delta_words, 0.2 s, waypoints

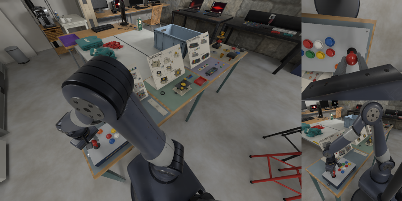R -316 605 202, 1 100 -1, -46 0 -89, 33. Camera 711, 0 76 64, 100 0 0

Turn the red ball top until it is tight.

R right 1 tipaway 1 cw 27 tipright 1 close 7
